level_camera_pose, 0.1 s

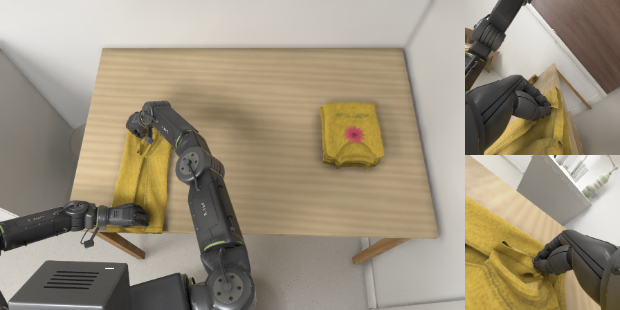R -356 1126 583, -1 100 0, -96 -1 29, 0, tips 13 35 105, 18 41 105, 7 43 106, -10 38 102, -23 39 92. L -314 1131 278, 53 85 4, -84 53 -7, 0, tips 12 -32 105, 18 -43 106, 5 -43 106, -11 -38 102, -23 -40 92. Base. Camera 1952, -3 91 41, 100 4 0
R411781396499600500404499529000t500500500i500500500m500500500r500500500l500500500 L422783319553585504416553493000t500500500i500500500m500500500r500500500l500500500 B500500500

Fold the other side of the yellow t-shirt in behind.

R412782396500600500404500528000t504534480i497482490m497490495 L422783319553585503416553494000t505465480i498520490m499511494
